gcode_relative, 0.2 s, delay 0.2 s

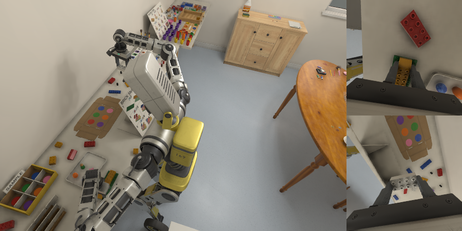R 490 -369 1123, 0 0 -100, 99 -13 0, 62. L 275 295 806, 1 0 -100, 100 7 0, 30. Base. Camera -122 568 1892, 16 -65 -74, -93 -34 10

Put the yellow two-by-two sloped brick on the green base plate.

T1 G91 G1 X0.0 Y0.0 Z0.0 A0.0 B0.0 C0.0 S52.4
T2 G91 G1 X0.0 Y0.0 Z0.0 A0.0 B0.0 C0.0 S42.4
